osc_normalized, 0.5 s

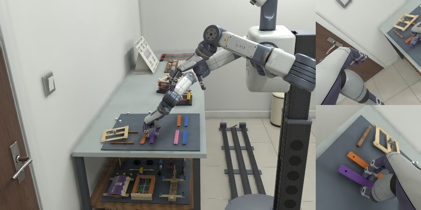R 589 147 25, 0 0 -100, 100 9 0, 15, tips 15 32 125, 24 61 125, 6 62 125, -10 41 63, -22 39 57. L 374 388 368, 0 0 -100, -100 0 0, 96, tips 15 12 123, 21 -106 124, 4 -106 125, -13 -107 122, -28 -104 102. Base. Camera 236 1556 761, 20 -91 -37, -98 -20 -6

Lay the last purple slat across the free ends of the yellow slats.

[-0.054, -0.341, 0.320, 0.003, 0.006, 0.281, 1.00, 0.000, 0.000, 0.000, 0.000, 0.000, 0.000, 0.000, 0.000, 0.000, 0.000, 0.000, 0.000, 0.000, 0.000, 0.000, 0.000, 0.000, 0.000, 0.000, 0.000, 0.000, -1.00, 0.000, 0.000, 0.000, 0.000, 0.000, 0.000, 0.000, 0.000, 0.000, 0.000, 0.000, 0.000, 0.000, 0.000, 0.000, 0.000, 0.000, 0.000]
